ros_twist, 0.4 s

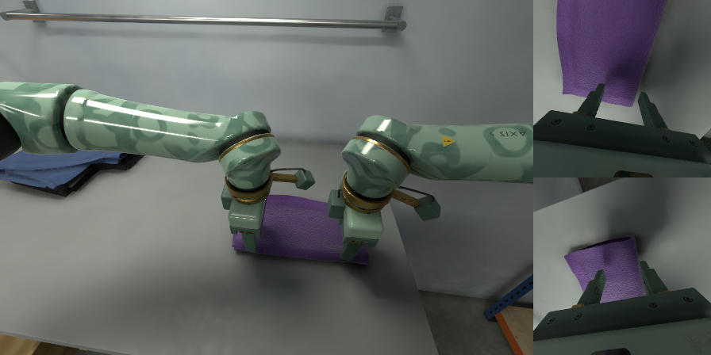R 511 -93 871, 14 -1 -99, -99 1 -14, 60. L 507 78 869, 14 0 -99, -99 0 -14, 60. Base. Head 8 40. Camera 210 12 1252, 76 11 -64, 14 -99 0

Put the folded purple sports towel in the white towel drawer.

right_twist: {linear: {x: -0.002, y: 0.000, z: -0.043}, angular: {x: 0.00, y: 0.00, z: 0.00}}
right_gripper: {position: 0.060}
left_twist: {linear: {x: -0.003, y: -0.001, z: -0.043}, angular: {x: 0.00, y: 0.00, z: 0.00}}
left_gripper: {position: 0.060}
cmd_vel: {linear: {x: 0.000, y: 0.000}, angular: {z: 0.000}}
head: {pan: 0.00, tilt: 0.00}
